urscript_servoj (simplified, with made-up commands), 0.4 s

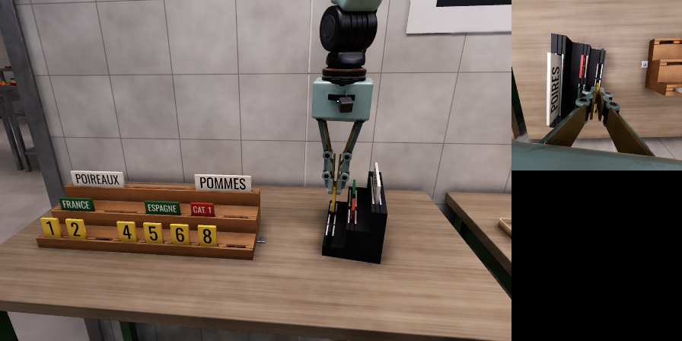R joints -8 29 129 0 22 34, 600 79 124, 0 0 -100, 44 90 0, 5. Torso joints 155. Base. Camera -74 387 455, 91 -16 -38, -18 -98 -2
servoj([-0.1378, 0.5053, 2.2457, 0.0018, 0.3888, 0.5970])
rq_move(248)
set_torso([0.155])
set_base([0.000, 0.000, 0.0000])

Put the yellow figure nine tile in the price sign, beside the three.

servoj([-0.1401, 0.5288, 2.2535, 0.0020, 0.3577, 0.5991])
rq_move(255)
set_base([0.000, 0.000, 0.0003])
